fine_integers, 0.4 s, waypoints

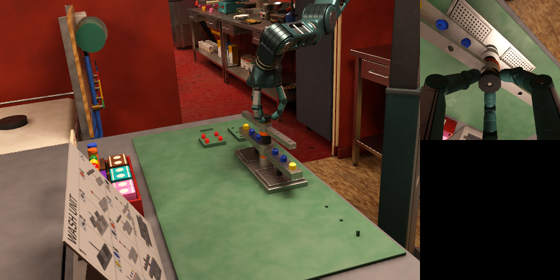R 175 535 1066, 0 0 -100, -86 51 0, 31, tips 0 -24 152, 21 12 152, -20 12 152. Base. Camera -399 1629 1487, 54 -76 -37, -83 -55 -9
17510,53535,106572,-15549,27263,51,3147,0,-2416,15176,2107,1217,15156,-2044,1180,15162,0,0,0

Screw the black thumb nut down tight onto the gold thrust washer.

17409,53424,106490,-25106,18919,79,4563,0,-3230,15185,2672,1511,15252,-2619,1581,15265,26,0,2
